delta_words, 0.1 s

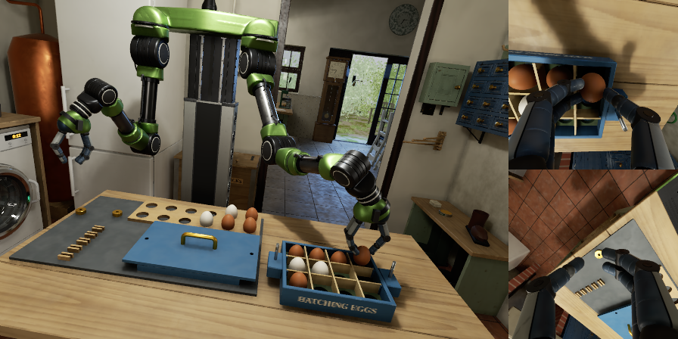R -554 321 867, -9 99 -11, 64 14 76, 25, tips 0 -22 145, 12 20 146, -12 20 146. L 351 412 660, 7 100 -1, 99 -7 -10, 26, tips 0 22 145, 12 -21 146, -12 -21 146. Base. Camera 501, 4 32 95, 99 -12 0

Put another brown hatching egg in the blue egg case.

R right 0 open 1t500500500i500500500m500500500 L down 21 tipaway 0 close 15t500492498i500507498m500507498 B500500500
